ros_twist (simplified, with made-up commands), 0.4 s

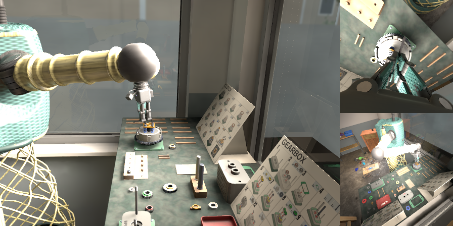R 573 -257 143, 13 -2 -99, 13 99 0, 4. Base. Camera -70 -1436 640, 52 79 -33, 84 -54 3

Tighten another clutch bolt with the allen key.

twist: {linear: {x: 0.020, y: 0.017, z: 0.010}, angular: {x: 0.03, y: 0.31, z: -0.49}}
gripper: {position: 0.000}
cmd_vel: {linear: {x: 0.000, y: 0.000}, angular: {z: 0.000}}
